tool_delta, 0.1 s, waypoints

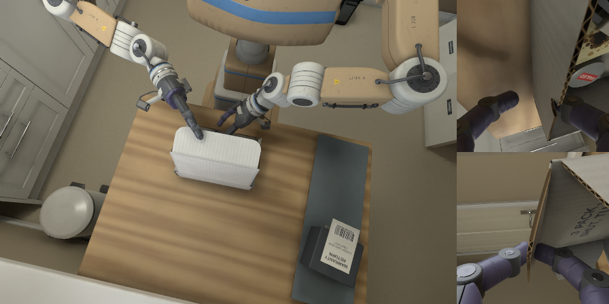R -44 487 183, 52 8 -85, 2 99 11, 0, tips 0 -7 145, 0 7 145. L 3 666 272, -60 79 -10, -17 -26 -95, 26, tips 0 22 146, 0 -21 147. Base. Camera 1547, 4 96 28, 100 -5 0

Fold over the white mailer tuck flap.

R509542508507500494500t500518489i500475484 L500500500500500501497t500498499i500500500 B500500500
